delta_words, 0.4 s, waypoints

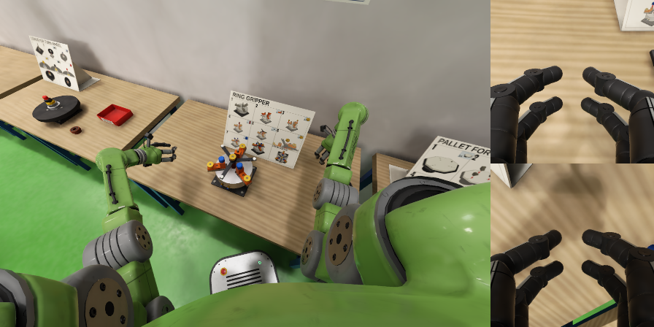R 370 627 451, -1 100 -1, 89 1 45, 20, tips 19 -18 147, 18 18 146, -18 18 147, -18 -18 146. L -349 601 477, 33 64 69, 90 0 -43, 19, tips 18 18 147, 18 -18 147, -18 -18 147, -18 18 146. Base. Camera 742, 0 83 56, 100 0 0

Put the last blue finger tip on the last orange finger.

R right 158 down 32 away 16 tipright 1 close 1i500499501m500500500r500500500 L right 1 tipaway 0 open 1i500500500m500500500r500500500 B500500500
